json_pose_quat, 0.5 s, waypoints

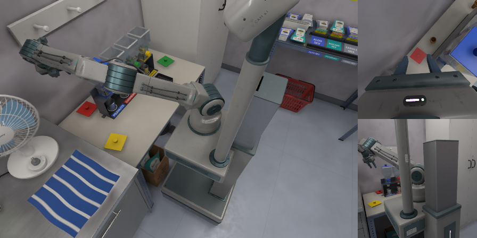R 728 178 319, 34 -38 -86, -70 -71 4, 50. Base. Camera -95 573 940, 27 -53 -80, -89 -46 0
{"arm": {"position": [0.728, 0.178, 0.319], "rotation": [0.117, 0.894, -0.360, 0.239], "gripper": 0.050}, "base": [0.000, 0.000, 0.000]}

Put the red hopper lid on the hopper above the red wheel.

{"arm": {"position": [0.742, 0.169, 0.120], "rotation": [0.122, 0.852, -0.454, 0.231]}}
